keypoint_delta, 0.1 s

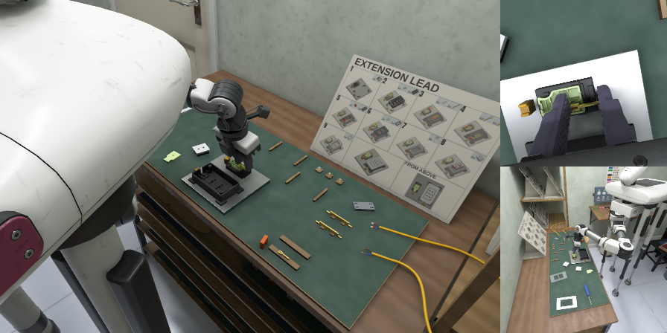R -3 573 681, 18 96 20, 72 1 -70, 28. Base. Camera 636, 2 65 76, 100 -2 0

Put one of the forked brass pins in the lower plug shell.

R500503500520500480480500520 B500500500
